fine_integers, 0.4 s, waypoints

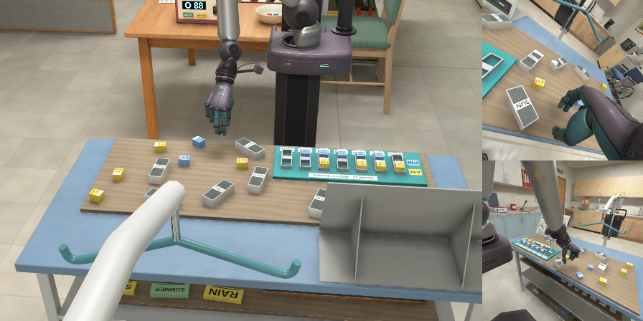R 384 -216 92, 0 1 -100, 98 -19 0, 38, tips 15 20 124, 24 74 126, 7 73 125, -10 40 66, -22 39 59. Base. Camera 1992 23 1037, -83 -10 -55, -11 99 0
38394,-21587,9228,-24192,-19899,-158,3825,1455,2030,12407,2357,7373,12564,652,7336,12518,-999,4033,6573,-2156,3921,5920,0,0,0

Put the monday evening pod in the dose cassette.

37508,-30087,7175,-27719,-14565,14,3873,1471,1945,12436,2356,7366,12566,650,7343,12515,-1005,4022,6515,-2084,3925,5878,-3,3,3
